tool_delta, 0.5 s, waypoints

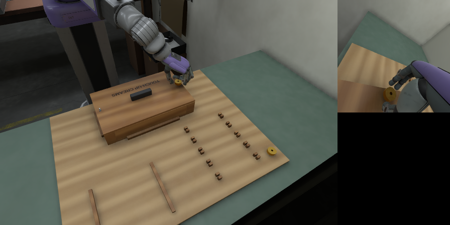R 36 484 587, -1 100 -1, 100 1 1, 36, tips 15 23 122, 24 73 123, 6 73 123, -9 32 78, -18 32 70. Base. Camera 1384, 0 75 66, 100 0 0

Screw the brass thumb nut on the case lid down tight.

R501502500498500374499t500502500i500498500m500499500r500500499l501500500 B500500500
